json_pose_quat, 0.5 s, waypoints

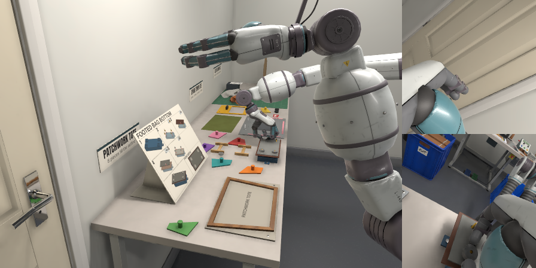R 746 -435 48, 0 0 -100, -99 11 0, 15, tips 24 33 133, 26 82 135, 9 55 93. L 839 366 587, 89 -45 -9, -43 -88 19, 119, tips 21 14 152, 30 -130 154, 6 -130 154. Base. Camera 672 1017 636, 26 -89 -36, -96 -28 -1
{"right": {"position": [0.746, -0.435, 0.048], "rotation": [0.000, 0.667, -0.745, -0.001], "gripper": 0.015, "thumb": [0.024, 0.033, 0.133], "index": [0.026, 0.082, 0.135], "middle": [0.009, 0.055, 0.093]}, "left": {"position": [0.839, 0.366, 0.587], "rotation": [0.221, 0.731, -0.101, 0.638], "gripper": 0.119, "thumb": [0.021, 0.014, 0.152], "index": [0.030, -0.130, 0.154], "middle": [0.006, -0.130, 0.154]}, "base": [0.000, 0.000, 0.000]}

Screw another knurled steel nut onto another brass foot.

{"right": {"position": [0.746, -0.435, 0.049], "rotation": [0.000, 0.661, -0.750, 0.001], "gripper": 0.009, "thumb": [0.024, 0.035, 0.133], "index": [0.026, 0.078, 0.134]}, "left": {"position": [0.839, 0.366, 0.588], "thumb": [0.021, 0.013, 0.152]}}
